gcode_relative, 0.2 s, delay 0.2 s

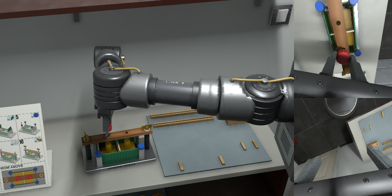R 381 -63 451, 0 0 -100, 0 100 0, 110. L 358 693 164, 2 10 -100, -99 14 0, 31. Base. Camera -713 527 1066, 81 2 -59, 1 -100 -1

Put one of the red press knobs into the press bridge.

T2 G91 G1 X-0.6 Y-0.3 Z0.1 A0.0 B0.0 C0.0 S0.3
